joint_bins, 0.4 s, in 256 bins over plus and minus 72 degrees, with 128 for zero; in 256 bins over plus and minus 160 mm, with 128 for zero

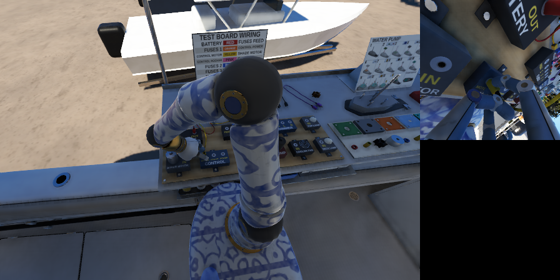R joints -17 20 32 126 -41 65 151, 347 126 58, 14 -51 -85, 23 -82 53, 21, tips 0 28 101, 13 5 142, -13 4 142. Torso joints 535. Base. Head -8 55. Camera 11 141 649, 57 -8 -82, -14 -99 0

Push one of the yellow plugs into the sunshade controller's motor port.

128 128 128 128 128 128 128 62 128 128 127 132 130 130 124 131 130 128 128 128 128 128 128
